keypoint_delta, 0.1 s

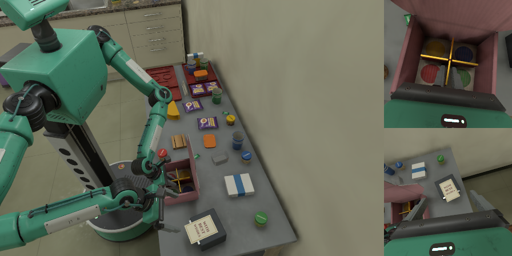R -97 783 344, 64 77 5, 9 0 -100, 110. L -143 1005 589, 53 84 12, 20 2 -98, 17. Base. Camera 1045, -4 73 68, 100 5 0

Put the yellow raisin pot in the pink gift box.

R500499500500501500500501500 L499498500501499500501499500 B500500500
